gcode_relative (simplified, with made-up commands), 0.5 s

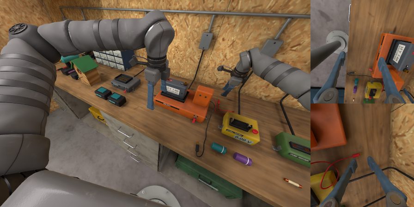R 729 -315 105, 29 -7 -95, 91 -27 30, 36. L 451 85 217, 9 -1 -100, 95 -30 9, 110. Camera 100 18 530, 69 15 -70, 22 -98 0

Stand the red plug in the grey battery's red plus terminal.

T1 G91 G1 X-6.6 Y1.8 Z-5.9 A-15.8 B4.2 C39.8 S35.7
